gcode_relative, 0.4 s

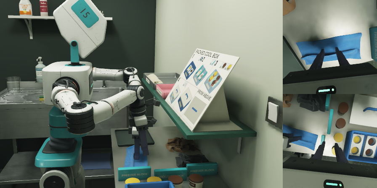R 389 -301 167, 17 1 -99, 4 -100 0, 41. L 378 -66 27, 0 1 -100, -13 -99 -1, 48. Base. Camera 259 -1348 673, 10 97 -24, 99 -10 1

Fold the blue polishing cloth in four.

T2 G91 G1 X-0.3 Y-0.2 Z-11.7
